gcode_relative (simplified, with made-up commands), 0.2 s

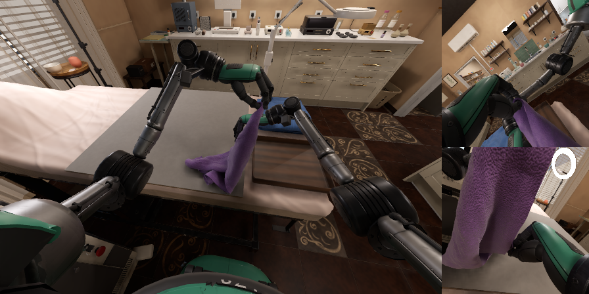R 553 24 911, -26 38 -89, 22 92 33, 0, tips 17 39 126, 22 53 126, 3 50 126, -12 47 122, -27 49 109. L 491 -28 1108, -5 -57 -82, 6 82 -57, 0, tips 18 -42 123, 21 -57 125, 4 -55 124, -12 -52 122, -28 -54 109. Base. Head 10 42. Camera 122 14 1328, 67 13 -73, 17 -98 -2

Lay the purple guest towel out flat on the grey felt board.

T1 G91 G1 X7.3 Y0.0 Z2.1 A0.0 B0.0 C0.0 S0.1
